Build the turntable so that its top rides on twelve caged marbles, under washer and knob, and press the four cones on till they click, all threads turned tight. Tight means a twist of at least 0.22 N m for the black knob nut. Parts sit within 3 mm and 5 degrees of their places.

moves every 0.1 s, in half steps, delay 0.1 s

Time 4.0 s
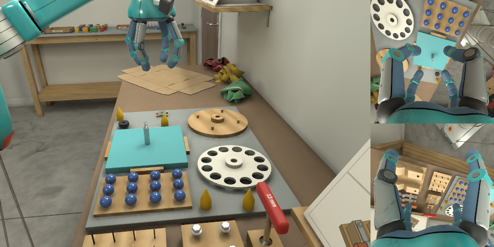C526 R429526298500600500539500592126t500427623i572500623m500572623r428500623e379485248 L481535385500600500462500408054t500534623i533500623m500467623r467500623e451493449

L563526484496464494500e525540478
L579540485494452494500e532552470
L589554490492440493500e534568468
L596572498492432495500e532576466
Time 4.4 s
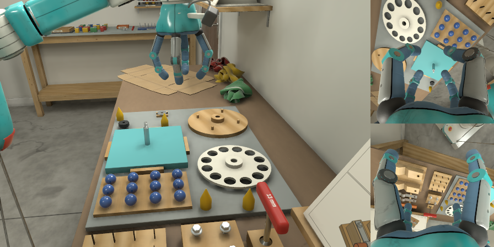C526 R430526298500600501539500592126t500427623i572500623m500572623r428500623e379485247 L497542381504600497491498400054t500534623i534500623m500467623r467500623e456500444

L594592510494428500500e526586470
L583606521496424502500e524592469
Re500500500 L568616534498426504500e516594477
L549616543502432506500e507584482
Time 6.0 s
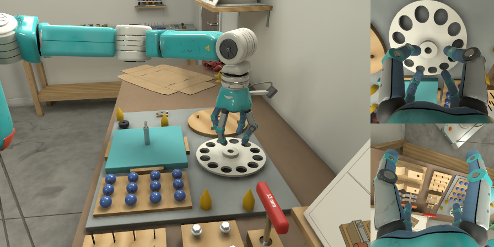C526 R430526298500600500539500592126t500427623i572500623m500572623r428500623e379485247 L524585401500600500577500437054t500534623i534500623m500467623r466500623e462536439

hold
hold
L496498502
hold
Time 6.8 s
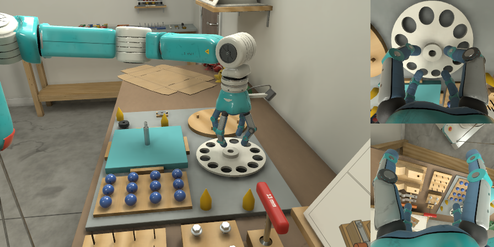C526 R430526298500600501539500592126t500427623i572500623m500572623r428500623e379485247 L523589401500600500577500437054t500534623i534500623m500467623r466500623e462537440

L500544500
L498526502
hold
hold
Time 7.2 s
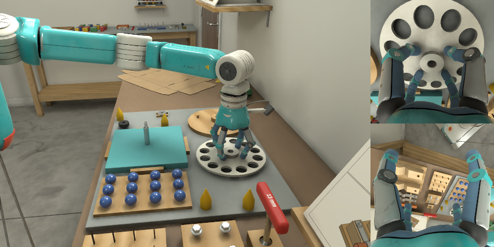C526 R430526298500600501539500592126t500427623i572500623m500572623r428500623e379485247 L524597401500600500577500437054t500534623i534500623m500467623r467500623e461541439

hold
Lt500492500i495500500m500505500r509500500
Lt500489500r510500500
Lt500495500i495500500m500505500r505500500
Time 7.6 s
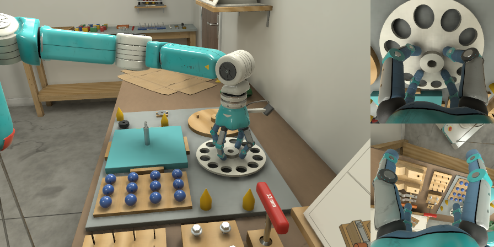C526 R430526298500600501539500592126t500427623i572500623m500572623r428500623e379485247 L524597401500600500577500437048t500530623i532500623m500468623r470500623e461541439

Lt500496500i495500500m500505500r505500500
Lt500500499i495500500m500505500
Lt500499500i497500500m500503500r501500500
Lt500495498i493500498m500506498r506500498
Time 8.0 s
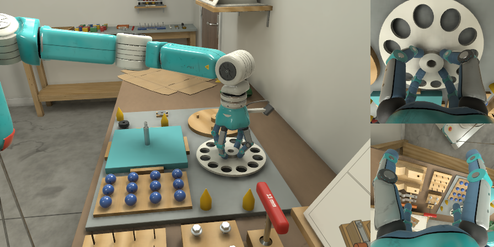C526 R430526298500600501539500592126t500427623i572500623m500572623r428500623e379485247 L524597401500600500577500437039t500526623i528500624m500473623r475500623e461541439

Lt500490496i487500495m500512495r512500495
Lt500487495i483500493m500516493r517500493
Lt500490497i487500495m500512495r513500495
L498482500t500493497i490500496m500510496r510500496
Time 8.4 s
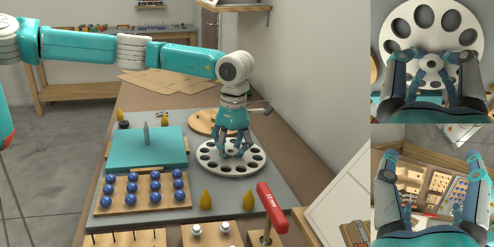C526 R430526298500600501539500592126t500427623i572500623m500572623r428500623e379485247 L524597401500600500577500437036t500524623i526500623m500475622r476500623e461541439

L498452500
L490424501500502500500t500493497
L469408508500504500500
L441418514500504500500t500491497i488500496m500511496r512500496
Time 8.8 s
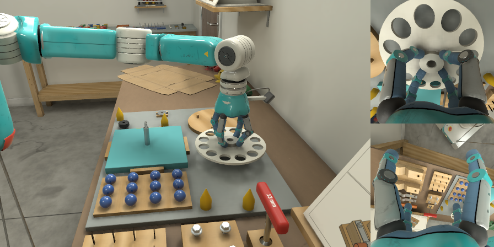C526 R430526298500600501539500592126t500427623i572500623m500572623r428500623e379485247 L522587401500600500577500436036t500525622i526500623m500475622r476500623e461538440

L414442523500504500500t500490497i486500495m500513495r513500495
L398464526500506500500t500489496i484500494m500515494r515500494
L392472527500506500500
L390476525500506502500
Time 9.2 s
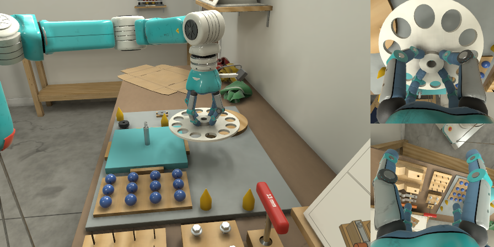C526 R430526298500600501539500592126t500427623i572500623m500572623r428500623e379485247 L504576406501600500574499433036t500524623i526500623m500475622r476500623e456532457

L390476525498506502500
L390476527498506502500
L392480527500506502500
L406492522500506500500
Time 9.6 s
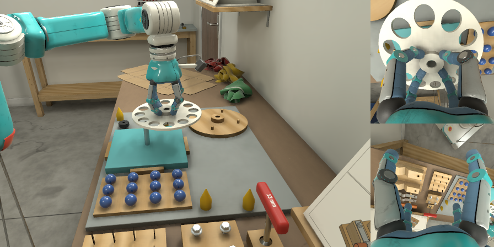C526 R430526298500600501539500592126t500427623i572500623m500572623r428500623e379485247 L477571413501600500570500429036t500524623i526500623m500475622r476500623e442525476

L433510516500506500500
L459516509
L484508503
hold
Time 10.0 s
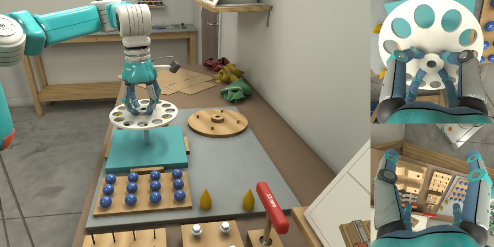C526 R430526298500600501539500592126t500427623i572500623m500572623r428500623e379485247 L468573415501600500568500427036t500524623i526500623m500475622r476500623e437522481

hold
hold
L502514496
L505532492500498500500
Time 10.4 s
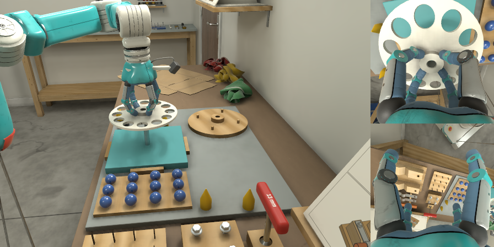C526 R430526298500600500539500592126t500427623i572500623m500572623r428500623e379485247 L468575415501600500568500427036t500524623i526500623m500475622r476500623e438523481

L504542494
L502546498500498500500
L498546500
L498544502500498500500
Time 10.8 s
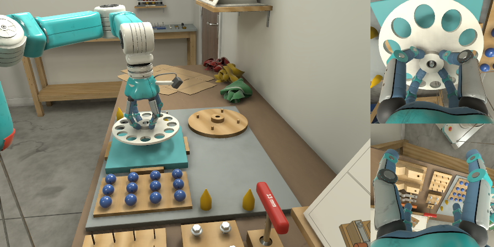C526 R430526298500600501539500592126t500427623i572500623m500572623r428500623e379485247 L469585414500600500569500428036t500524623i526500623m500475622r476500623e439528480

L498542502
L500536502
L498520500
L498504500i485501494r515501493
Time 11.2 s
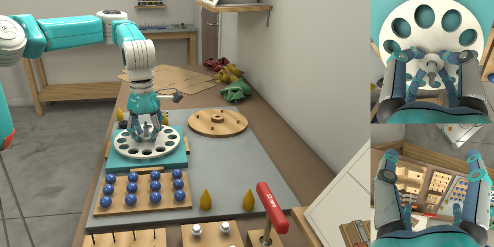C526 R430526298500600501539500592126t500427623i572500623m500572623r428500623e379485247 L469593414500600500570500429036t500524623i526500623m500475622r476500623e439531480

hold
Li485501494r515501493
Lt500492497i488501496m500511496r511501496
Lt500497499i496500499m500504499r504500499
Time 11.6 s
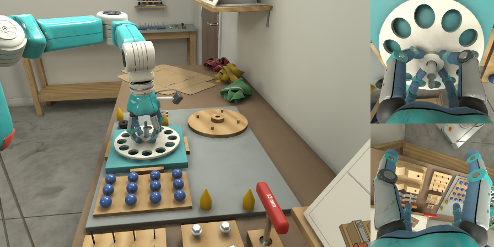C526 R430526298500600501539500592126t500427623i572500623m500572623r428500623e379485247 L469593414500600500570500429036t500524623i526500623m500475622r477500622e439532480

Lt500501500i501500500m500499500r499500500
Lt500502500i502500500m500498500r498500500
Lt500503500i503500500m500497500r497500500
Lt500504500i503500500m500496500r496500500
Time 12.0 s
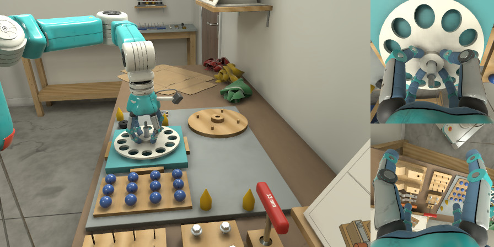C526 R430526298500600501539500592126t500427623i572500623m500572623r428500623e379485247 L469593414500600500570500429040t500526623i528500623m500473623r475500623e439532480

Lt500503500i503500500
Li503500500m500497500r497500500
L498494502
L498470502i501500500r498500500
